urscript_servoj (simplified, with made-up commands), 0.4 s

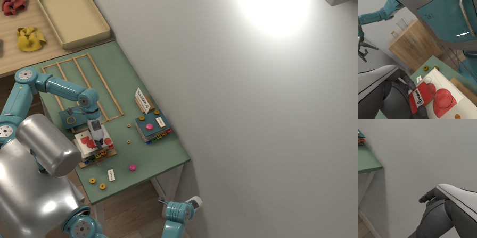R joints 120 93 -88 125 -103 75 -142, 467 -413 175, 0 0 -100, 100 -9 0, 72, tips 15 -12 123, 16 106 124, 6 44 74. L joints 98 48 -80 117 111 -68 -40, 416 102 101, -1 1 -100, 27 96 1, 23, tips 16 -20 107, 17 -72 107, 6 -44 63. Torso joints 173. Base. Camera -103 -664 1665, 47 33 -82, 70 -70 12
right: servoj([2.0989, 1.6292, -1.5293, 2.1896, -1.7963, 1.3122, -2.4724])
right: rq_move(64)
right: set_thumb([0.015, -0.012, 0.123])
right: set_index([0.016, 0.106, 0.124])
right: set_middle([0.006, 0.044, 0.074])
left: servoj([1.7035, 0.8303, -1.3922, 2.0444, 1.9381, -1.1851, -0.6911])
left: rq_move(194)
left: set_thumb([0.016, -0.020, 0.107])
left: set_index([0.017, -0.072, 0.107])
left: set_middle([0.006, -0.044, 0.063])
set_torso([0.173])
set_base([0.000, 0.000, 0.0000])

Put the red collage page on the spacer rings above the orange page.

right: servoj([2.1003, 1.6298, -1.5278, 2.1903, -1.7952, 1.3138, -2.4727])
right: rq_move(65)
left: servoj([1.6824, 0.8303, -1.4080, 2.0677, 1.9171, -1.1556, -0.6812])
left: rq_move(234)
left: set_thumb([0.017, -0.032, 0.103])
left: set_index([0.019, -0.061, 0.103])
